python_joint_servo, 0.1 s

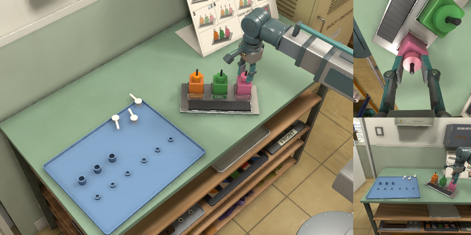R joints -8 94 50 50 0 -93 106, 605 73 111, 1 0 -100, 99 -14 1, 31. Torso joints 612. Base. Camera -8 992 1184, 46 -44 -77, -68 -73 1
arm.servo_j([-0.131, 1.635, 0.050, 0.050, 0.000, -1.629, 1.843])
arm.gripper.move(0.031)
torso.move(0.612)
base.move(0.000, 0.000, 0.000)

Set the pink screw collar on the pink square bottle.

arm.servo_j([-0.128, 1.631, 0.051, 0.051, 0.005, -1.630, 2.469])
arm.gripper.move(0.021)
